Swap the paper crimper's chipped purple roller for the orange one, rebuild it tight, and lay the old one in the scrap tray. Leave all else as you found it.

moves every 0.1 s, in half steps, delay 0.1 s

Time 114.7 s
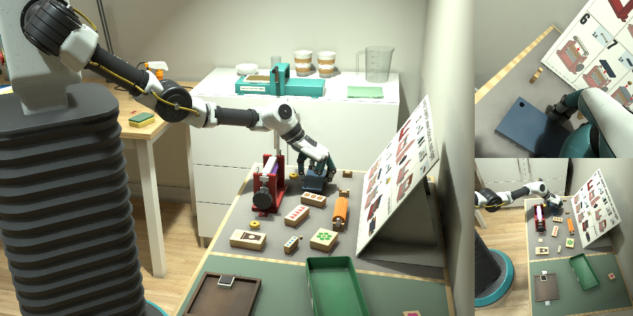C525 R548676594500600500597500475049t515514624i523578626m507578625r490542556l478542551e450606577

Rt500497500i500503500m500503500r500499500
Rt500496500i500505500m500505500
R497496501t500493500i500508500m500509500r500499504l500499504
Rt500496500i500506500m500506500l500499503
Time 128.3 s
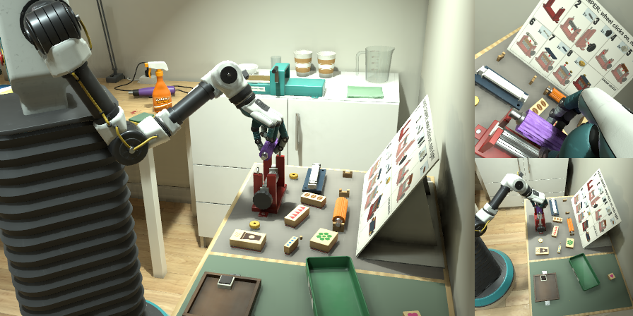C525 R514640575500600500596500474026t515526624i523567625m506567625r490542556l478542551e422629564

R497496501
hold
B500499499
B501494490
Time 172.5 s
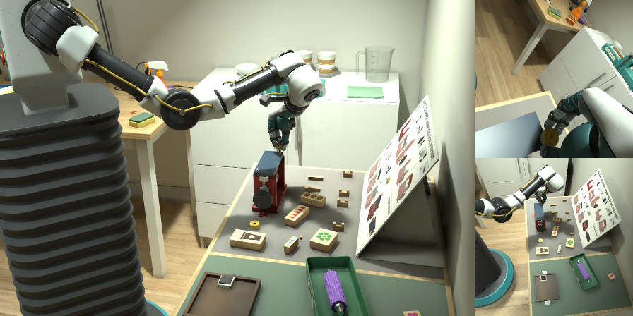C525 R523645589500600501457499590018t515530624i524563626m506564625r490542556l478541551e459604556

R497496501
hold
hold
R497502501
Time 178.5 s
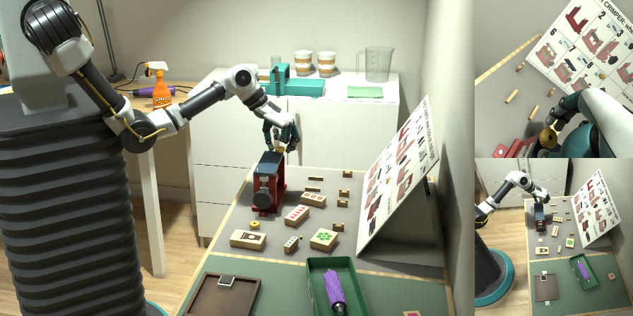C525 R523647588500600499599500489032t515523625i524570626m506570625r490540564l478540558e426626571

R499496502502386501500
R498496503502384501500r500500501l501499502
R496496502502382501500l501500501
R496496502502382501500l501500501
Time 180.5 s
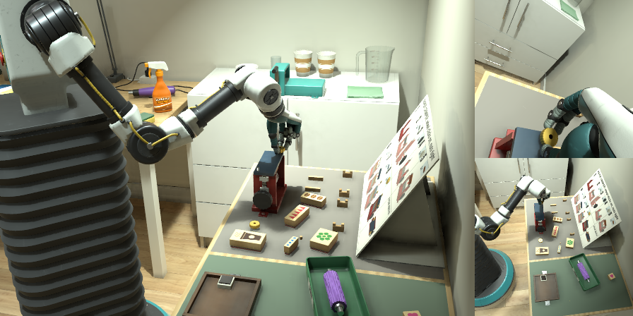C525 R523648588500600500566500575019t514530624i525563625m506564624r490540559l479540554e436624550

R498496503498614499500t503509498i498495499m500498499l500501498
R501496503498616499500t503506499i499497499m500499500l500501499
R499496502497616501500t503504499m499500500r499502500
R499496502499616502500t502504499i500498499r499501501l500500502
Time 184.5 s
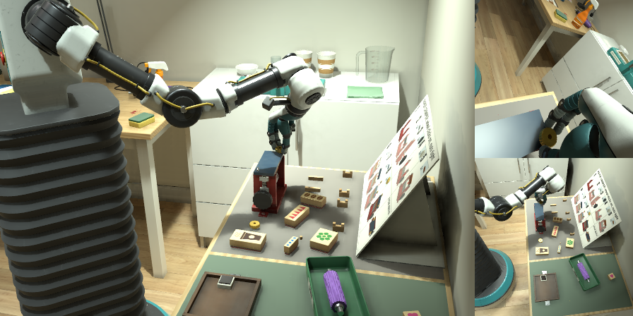C525 R523648589500600500455500589022t515528625i524565626m506565625r490540566l479539559e459603557

R497496501500576500500t501510497i499495498l501501497
R496496500500602500500t502511497i499493498m500497499r500500497l501501498
R496496502500614500500t502513497i499492498m499495499r500500497l500500498
R496496502500616500500t503517495i499490497m499493498l500500498
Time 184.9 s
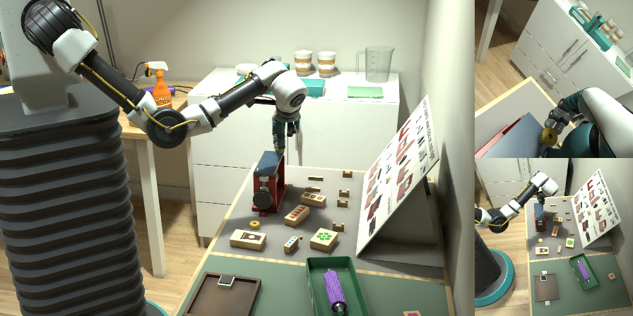C525 R523648588500600500509500600020t514530624i524565625m507564624r491540562l479540556e450614549

R498496503500618500500t504516495r500500497l500500498
R498496503501616498500t504513496i499493498m500496498l500501498
R498496503499616497500t503509498i499495499m500498499r499501497l500501498
R498496503498614499500t503508498i499496499m500499499l500501498
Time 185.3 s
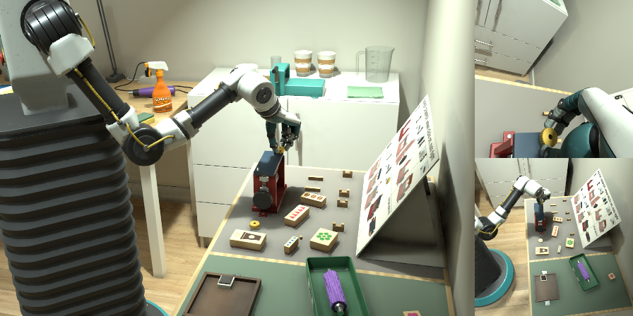C525 R523648588500600501579500561019t514529624i524564625m506563624r491540559l479540553e434625551

R498496503497612501500t503507499m500499500
R498496503497614501500r500502499
R500496504497616501500
R500496504497616501500t503506498i499496499r500501500
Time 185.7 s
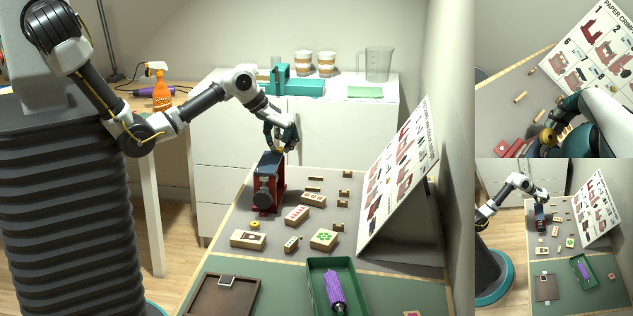C525 R522648588499600501599501486021t514529625i524564625m506564625r490542557l478541551e426626569

R500496504497618501500t503505499i499497500m501500500r500500501l500500501
R501496503497618501500t503504499r500499502l500499502
R501496503497618501500t503505499r500499503l501499503
R499496502497612501500t503505499i500498499
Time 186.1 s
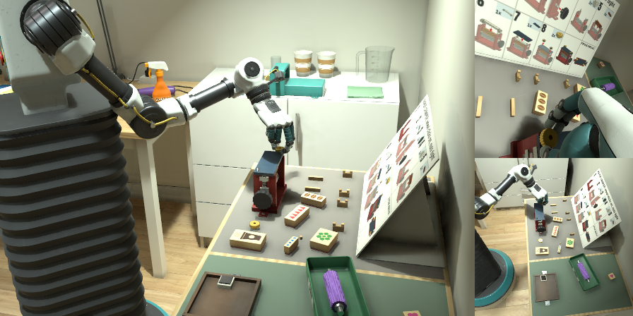C525 R523648588500600501557501418022t514528624i523564626m507564625r490542558l478541553e433618582

R499494502497604501500t503504499m499500500r500500502
R497494501499570502500r500500502l500500502
R496494500499534502500t501505499m499497499
Rt501509498i499496499m500494498r500500499l500500499
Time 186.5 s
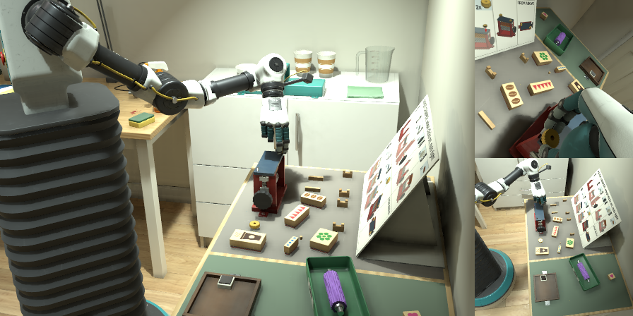C525 R523648589500600500500500400021t516529624i524563625m506566625r490541561l479540555e447604587

Rt501510498r500500497
Rt500510498l500501498
R496494500499494502500t500506499i500498500m500497499r500500499l500500499
R496496500500478500500t500501500i500499500m500499500r500500502l500500501
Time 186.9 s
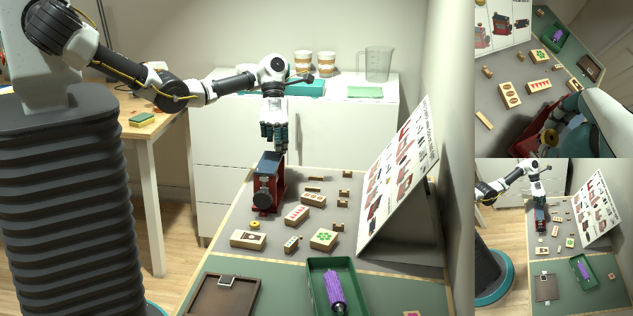C525 R523648589500600500499500400020t517529624i523563625m506565625r490541559l478541554e447604587

R496496500500456500500t500498500i500502500m500502500r500500502
R496498502500424500500t499496500i500504500m500504500
R496498502500398500500t499496500i500504500m500505500
R497498501498386499500m500503500
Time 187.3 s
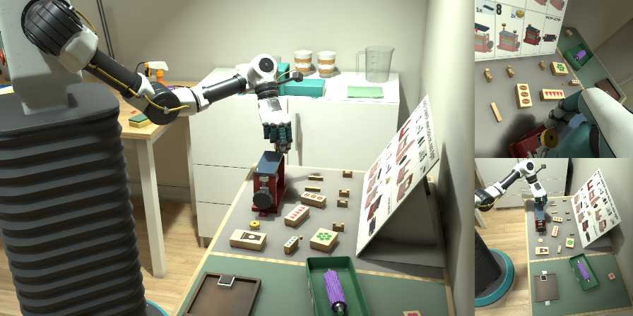C525 R523648589499600501537501407026t517526625i524566625m506568625r490541561l478540555e441611585

R497496501499382497500t499499500i500503500r500500502l500500502
R497496501501380498500t499499500r500499503
R498496499501380498500r500499503
R498496499501382498500r500499503l500500502
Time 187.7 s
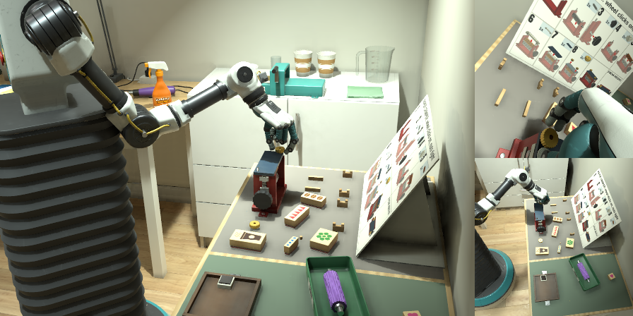C525 R523648589499600500593501464031t516524625i524569625m506570625r490541563l478540557e428623577

R499496502501382498500
R499496502501384498500t499500500
R499496502500386500500r500500501l501499502
R496496502502386501500
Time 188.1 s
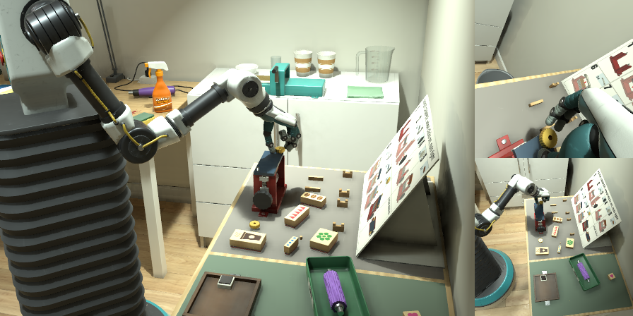C525 R523648588500600499590500544031t515524625i524570625m506570625r490540565l478540558e429627561

R496496502502384501500l501499501
R497496501502382501500
R500496500501380503500
R500494500501384503500
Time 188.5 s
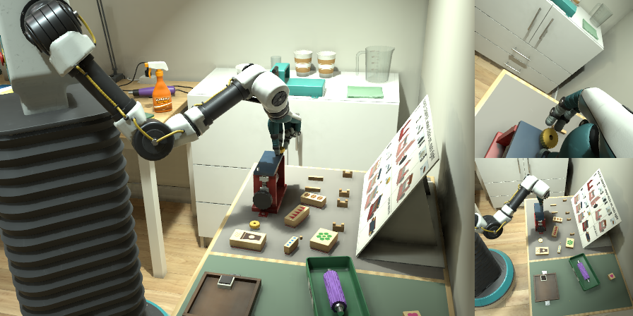C525 R523648588501600499528501596031t515524625i524570625m506570625r490540566l479539560e441621548

R497494501502392504500t500506500i500495500m500495500
R496492502503414502500
R496494502502444501500t500502500i500498500m500498500
R496496500500474500500t500506498i500498499m500498499r500500499l500500499
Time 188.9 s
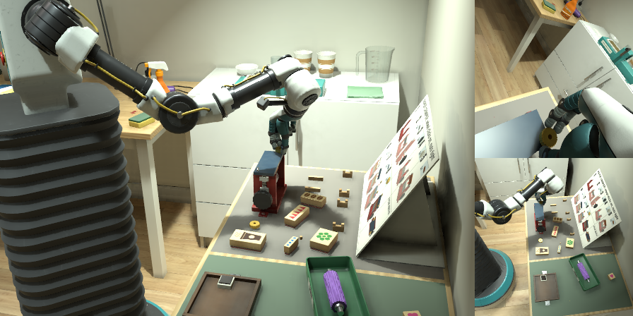C525 R523648589500600500462500592024t515527625i524566626m506566625r490540566l479539560e457606554

R496496500500496500500t501513496i499495498m500496498r500500497l500500497
R496496500498536499500t502519494i499492497m500493497
R497496501498574499500t502520493i499491497m500492497r500500497l501500497
R496494502500600500500i499490498r500500497
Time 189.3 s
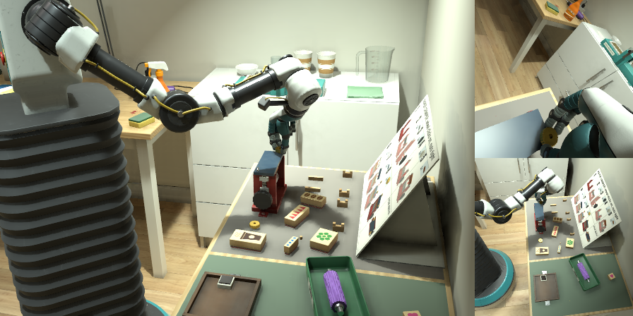C525 R523648588500600500470501595019t514530624i524565625m506564624r490540563l479539557e457606555

R496494502500612500500t503519494r500500497l501501498
R496494502501618498500r500500497l500500498
R498496503501618498500t504517495i498491497m499494498r500500497l500500498
R498496503501618498500t504514496i498493498m499495499l500500498
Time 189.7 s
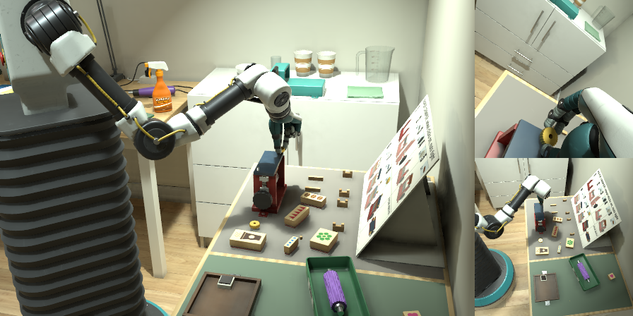C525 R523648588500600500546500589019t514531624i524564625m507564624r491540560l479540554e442620547

R498496503500616500500t503510497i498496498m500497499r500501498l500501498
R500496504498614499500t503509498i499496499m500499500
R500496504498612499500t502508498i499496499r499501499l500501499
R498496503497614501500t503511497i499495499m500498499r499501499l500501499
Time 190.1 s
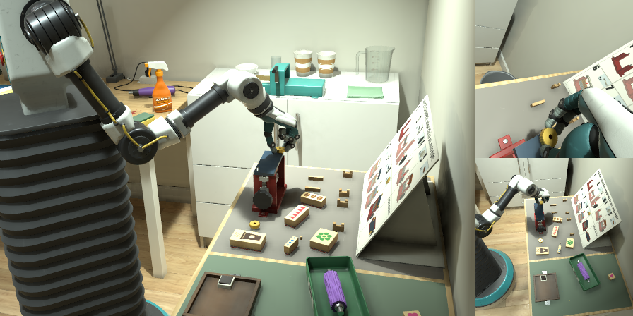C525 R523648588500600501596500528020t514529624i524565625m506564625r491540558l479540552e429627559

R499496502497616501500t503511497
R501496503497616501500i499494499m500497499r500501499l500501499
R501496503497618501500t503512497r500502499
R501494503497618501500m500496499
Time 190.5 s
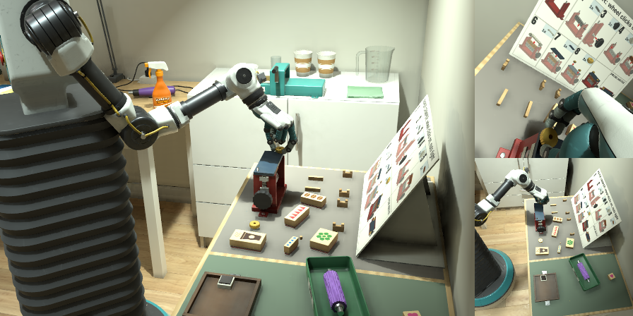C525 R522648588500600502586501449020t515529624i523564625m506564624r490542556l478542551e427624576

R501494503496618502500t503511497m500497499
R501496503496612502500t503510498i500496499m500498500
R499494502497606501500t503508499m500499500
R497494501497574501500t503507499i500497499l500500501
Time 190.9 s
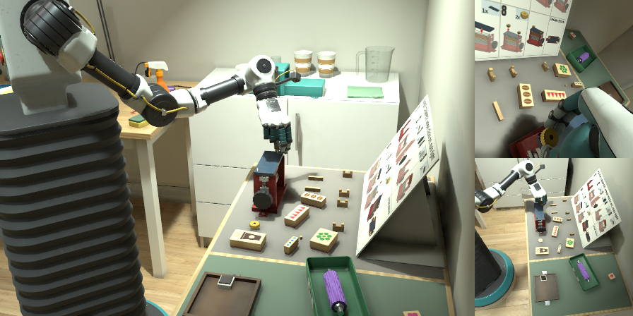C525 R523648589500600501523501403020t514529624i524564625m506564625r490543556l478542551e440612585

R498494499499536502500t503505499i499498499m500499499r500500501l501499501
Rt503504499r500499502l501499502
Rt503503499i499498500m501500500r500499503l501499503
Rt503504499r500499503l500499503
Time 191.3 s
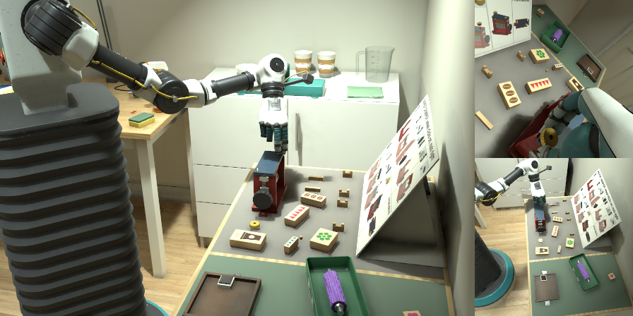C525 R523648589500600500498500400021t514529625i523565625m506564624r490542558l479541552e447604587

R497494501499494502500t502504499m500499500r500500501l500500501
R497496501499480502500t500501500i500500499m499499500r500500499l500500499
R497496501500460500500t499499500i500502499m499501499
R497498501501428498500t499497500i500504500m500504500r500500498
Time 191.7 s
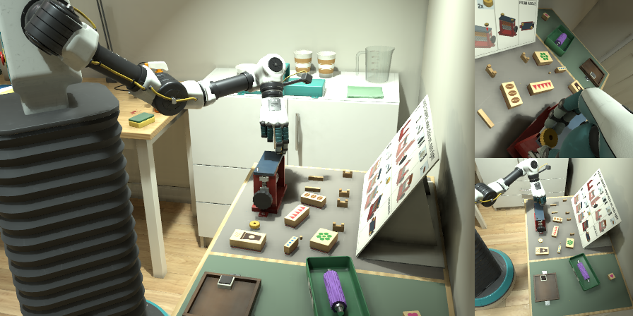C525 R523648589499600500507500400022t514528625i523565625m506565625r490542559l478541553e446605587

R497498501500400500500t500496500i500504500m500505500l500501499
R495498501498386499500t500497500m500503500
R496496502499384497500t500497500i500501500r500500501l500500501
R497498501500382500500t501499500r500500502l500500502
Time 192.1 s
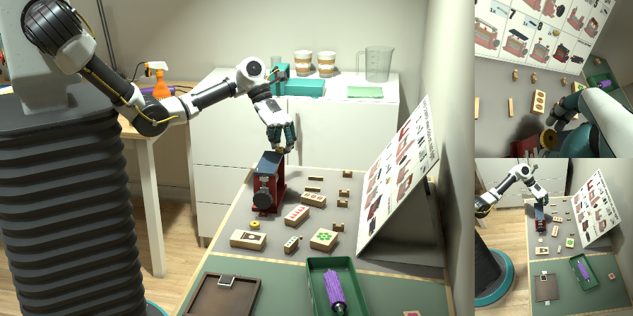C525 R523648589500600500569500428030t514524625i523569625m506569625r490542558l478541552e434617582

R498498499500382500500r500499506l501498505
R498498499501380498500i500501500m500501501
R497496501501382498500r500499505l500500503
R498496503500384500500r500500502l500500502
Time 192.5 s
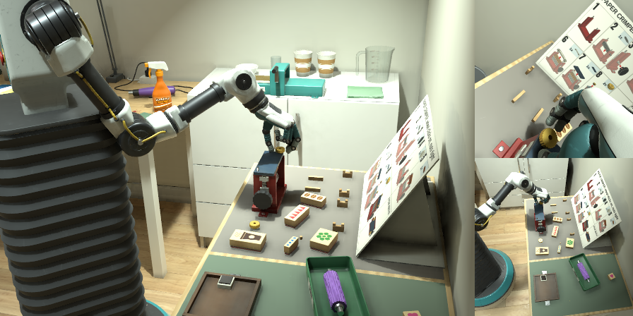C525 R523648588500600500600500502032t515523625i523570625m506570625r490541563l479539557e426626570

R498496503502384501500r500500502
R498496503502384501500
R497496501502382501500l500500501
R497498501501380503500
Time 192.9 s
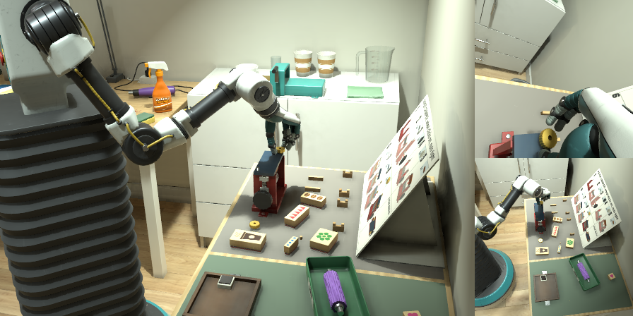C525 R523648588501600499567500574032t515523625i523570625m506570626r490540566l479539559e434625553

R497496501502380504500
R497496501502382504500
R497494501502390501500t500506500i500496500m501495500
R496492502502412501500
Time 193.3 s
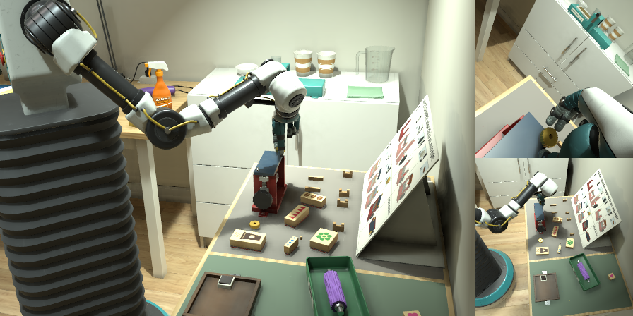C525 R523648588501600499491501600032t515523625i523570625m506570626r490540566l478539559e450614549

R496494502502440501500i500496500m500495500
R496496500501470503500t500503499i501500500m500499499
R496496500500492500500t501509497i500498499m500497498r500500499l501500499
R496496500500532500500t501514496i499496499m500495498r500500497l501500497
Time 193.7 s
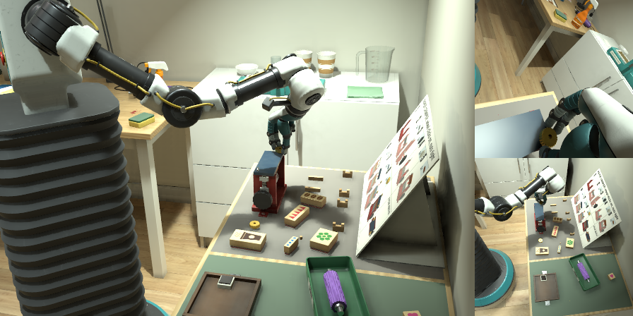C525 R523648588500600500455500589023t515528625i524566625m506565625r490540566l478540559e459603557

R497496501500570500500t501509498i499498499m500497499
R495496501500600500500t501510498i499497500m499497499r500500497l501500497
R496496502500612500500t502511497i500496499m499495498r500500497
R496496502500618500500t502514496i500495499m500494498l500500498
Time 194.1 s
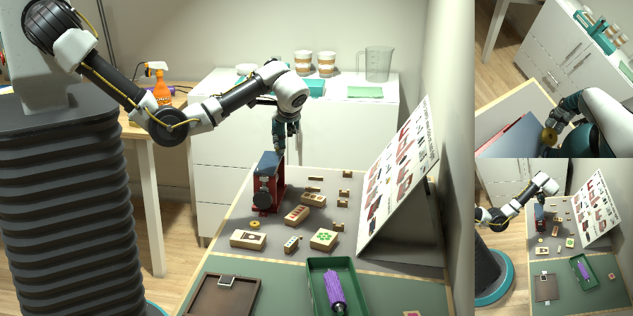C525 R523648588500600500505500600021t514529624i523565625m506565625r490540562l479540556e451613550

R498496503500618500500t503516495i499494498m500493497r500500497l500500498
R497496505500616500500t503517495i499493498l500500498
R497496505498614499500r500501497l500501498
R498496503498614499500t503518494l500501498
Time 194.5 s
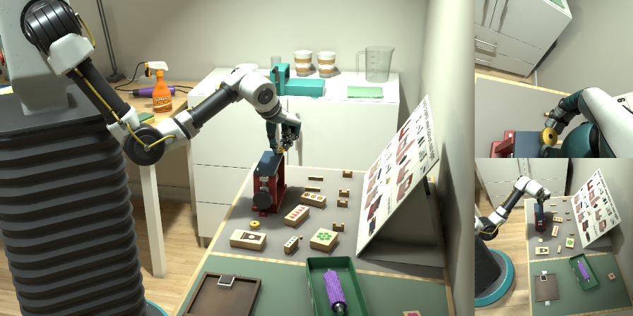C525 R523648588499600500576500565020t514530624i523565625m506564624r491540559l479540553e435625551

R500496504498612499500r499501498
R500496504498614499500t503517494l500501499
R500494504498618499500
R501494503497618501500t503516495i499494498r500501499l500501499
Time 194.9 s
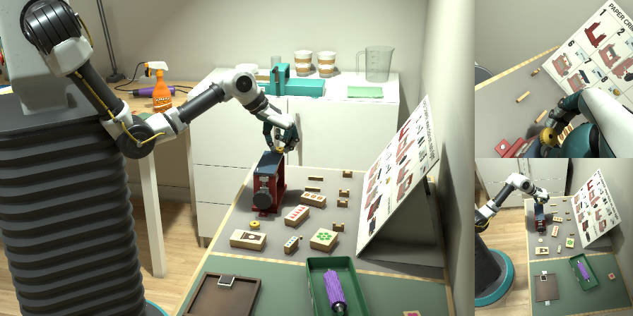C525 R522648588500600501600501490019t514530624i524565625m506564624r490541557l478541552e426627568

R502494504497618501500
R501494503496618500500t504518494r500502499
R501494503497620501500
R501494503497614501500
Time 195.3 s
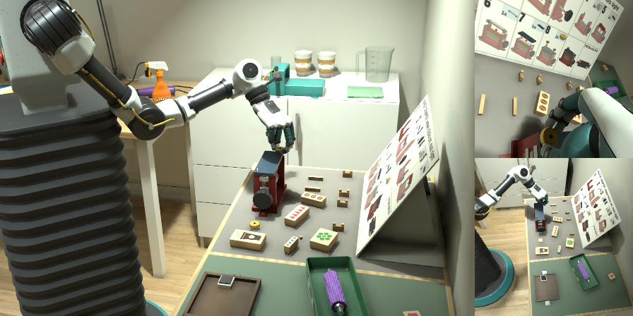C525 R522648589500600501560501420019t514530624i524565624m506564624r490543556l478542551e431619581

R502494501497606501500
R500492500497580501500
R501492498499540502500
Ri499493498m500492497
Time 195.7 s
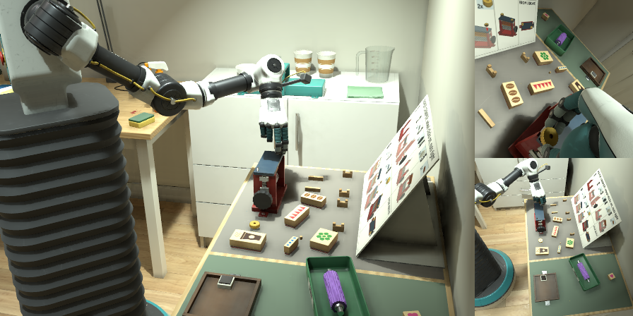C525 R522648589501600500500500400019t514530624i524565624m506564624r490543556l478542551e446605587

hold
hold
R500494500499484502500t503513496i499495498m500494498
R500494500499464502500t501504499i500499500m500498500
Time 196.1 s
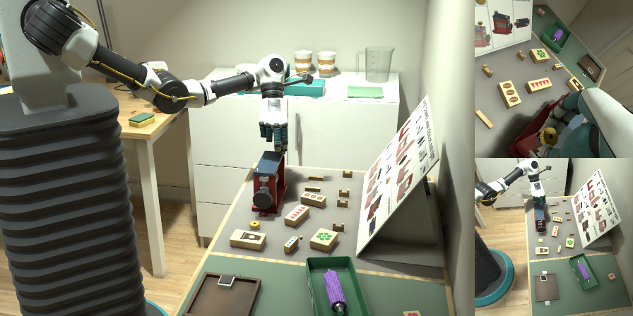C525 R522648589500600500500500400019t514530624i523565624m506564624r490543556l478542551e447604587

R500494500500432500500t500499500i500501500m500501500
R500494500500404500500t499497500i500503500m500504500
R497496501498388499500i500503500
R496496500498384499500i500501500
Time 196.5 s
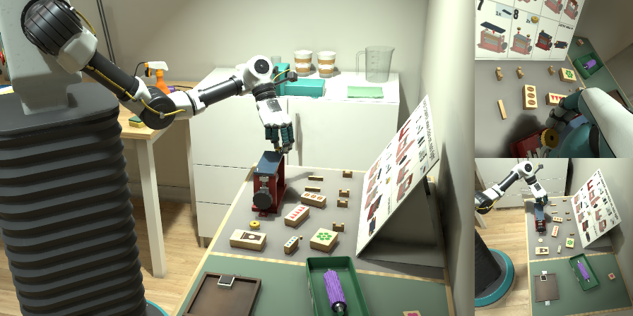C525 R523648589499600501550501413025t514527624i523567624m506567624r490543556l478542551e438613584

R496496500498382499500t500499500i500499500
R497496501500382500500
R497498501501382498500
R497498501501382498500
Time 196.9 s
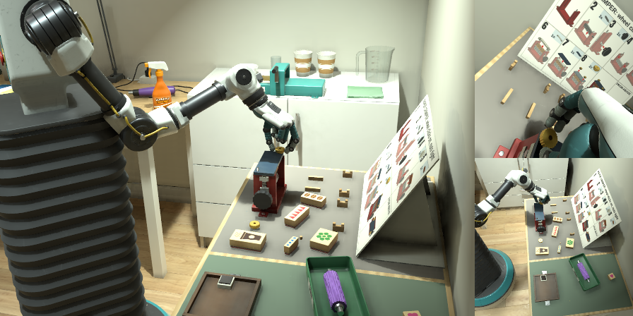C525 R523648588499600500597501477027t514526624i523567624m506568624r490543556l478542551e427624575

R497498501500380500500t500498500i500501500m500501500r500498504l500499503
R499496502500384500500i500502501m500501501r500499503
R499496502502384501500t501498501i500503501m500501501r500498507l501498506
R499496502502382501500m500501501r500500504l500499503
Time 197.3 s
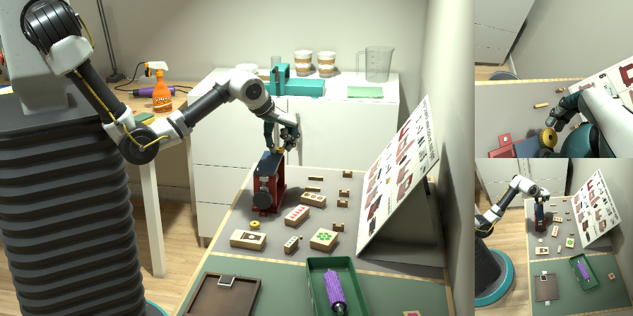C525 R523648588501600499583500556030t514524624i523568625m506569625r490542559l478541554e430627558

R497496501501382503500t501500500m500501500r500500504l500500503
R497496501501382503500r500500502l500500502
R497494501502382504500r500500502
R499494502503386502500t500502500i500498500m500498500r500499502l501499502
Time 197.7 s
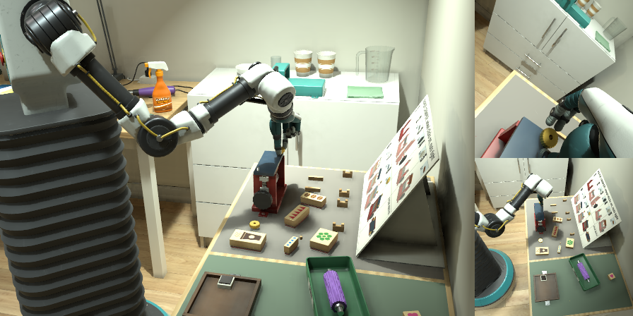C525 R523648588501600499515501599031t515524624i523570625m506570625r490541564l478540558e444618548

R497494501503406502500t500504500i500495500m500495500r500499502
R496494502502434501500t500504500
R496494500499464502500t500501500i500499500m500499500
R496494500t501508498i500497499m500497499r500500499l500500499
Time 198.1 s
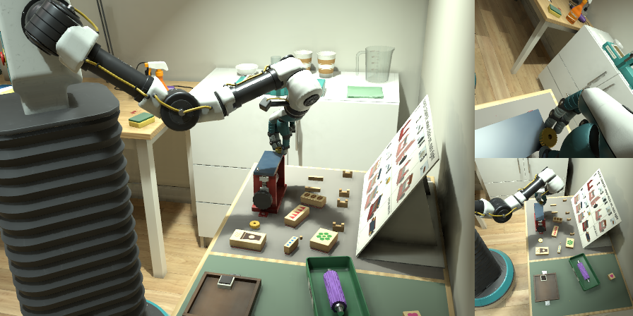C525 R523648589500600501458500591024t515527624i523566625m506566625r490540566l479539559e458605555

R496496500500524500500t501515496i499493498m500494498r500500497l500500497
R497496501500564500500t501511498i500495499m500495499l501500497
R496496500500594500500t501509498m500498499r500500497
R496496502500608500500t502510497i499494498m500497498r500500497l501501498
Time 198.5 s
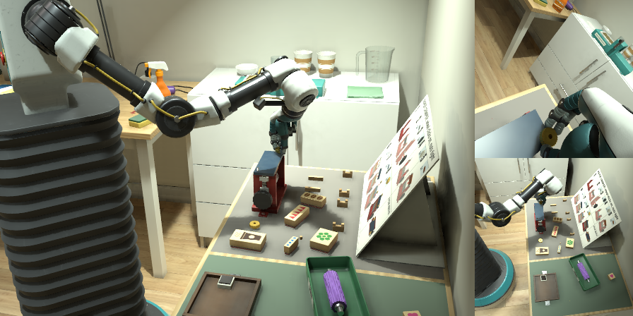C525 R523648588500600500482500598020t514530624i524565625m506564625r490540563l479539557e455608553

R496496502500616500500t502512497m500496498l500500498
R498496503500620500500t503513496i499492498m500494498r500500497l500500498
R498496503499618497500t503517495i499491498m499493498l500500498
R498496503499614497500t504519494i498490498m499492498r500501497l500501498
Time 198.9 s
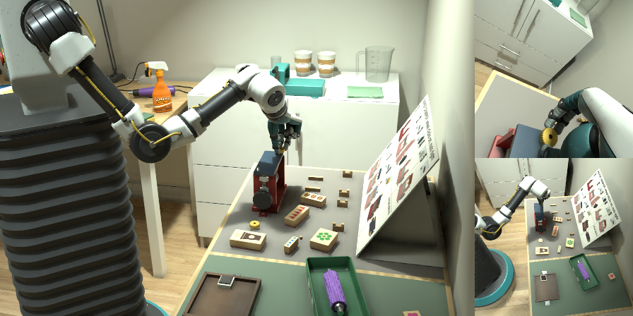C525 R523648588499600500559500581019t514530624i524564625m507564624r490540560l479539554e439622548

R498496503498614499500t504518495i498491498m500493498l500501498
R498496503498614499500t504515496i498493498m500495498r500501498
R499496502498614499500t503509498i499496499m500498499l500501499
R501496503497614501500t502507499i499497499m500499500r499501499l500501499
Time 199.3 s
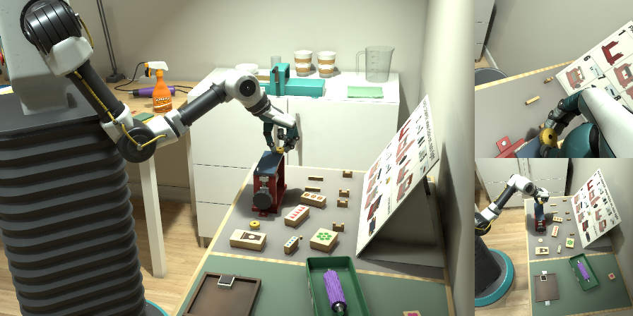C525 R522648588500600501599500515019t514530624i524564625m506563625r490541557l479540552e427627563

R501496503497618501500t502505499i499497499r499502499
R500496504497618501500t502504499i500498499m500501500r500501501l500500501
R499498502497618501500t502504499i500499500r500500502l501499502
R499496502497620501500t502503499r500499503l501499503
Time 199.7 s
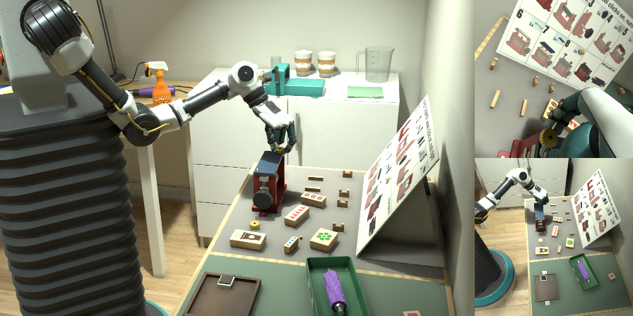C525 R523648589500600501578501438021t514529624i524564625m506564625r490542557l478541552e428622578

R499496502497618501500t503505499m500499500r500499503l501499503
R499496502497610501500t503507499i499497499m500498500r500500501l500500501
R497494501498584503500t503508498m500497499r500500499l500500499
R496494500498546503500r500501498l500501498
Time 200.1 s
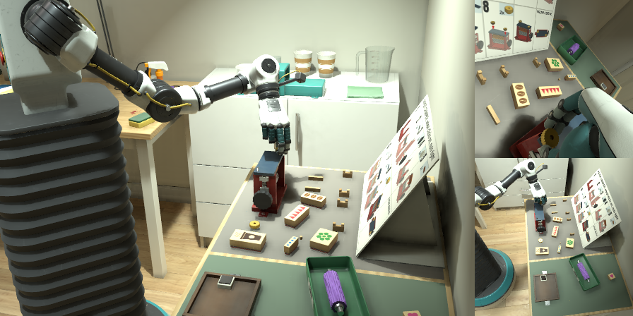C525 R523648589501600500511500401021t515529624i524564625m506565625r490542560l479540554e443609586

R497494498499516502500t502506499r500501498
hold
hold
R497496501499484502500t501505499m500498500
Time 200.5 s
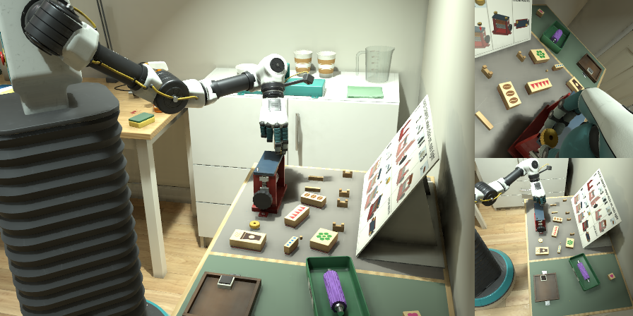C525 R523648589500600500499500400021t515529624i523564625m506564625r490542558l478541553e447604587

R497496501500464500500t500502500i500499500m500499500
R497498501500432500500t500499500i500501500m500501500
R497498501500404500500t500497500i500503500m500503500
R496498502500388500500t499496500i500505500m500505500
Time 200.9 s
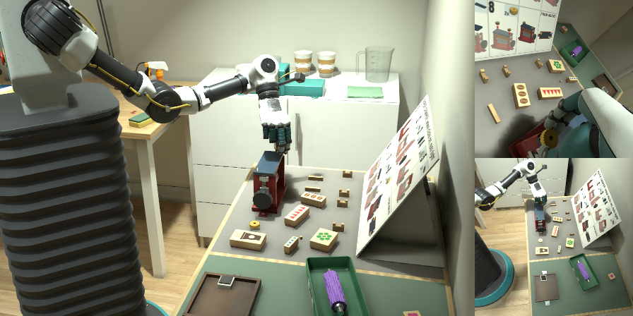C525 R523648588499600500531500405023t516527625i523564625m506565625r490542558l478541553e442610586

R495496501501384498500
R497496501499380497500i500503500r500499501l500500501
R497498501499380497500r500500503
R497498501500380500500r500501504l500499502
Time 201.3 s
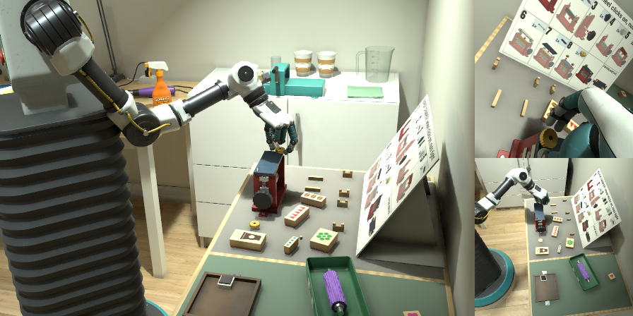C525 R523648588500600500591500458031t515524625i523569625m506570625r490542559l478541553e428622578

R497498501500382500500r500500504l501498504
R499496502501384498500r500500502
R499496502502384501500r500500502l501499503
R498496503502382501500r500499502l500500502
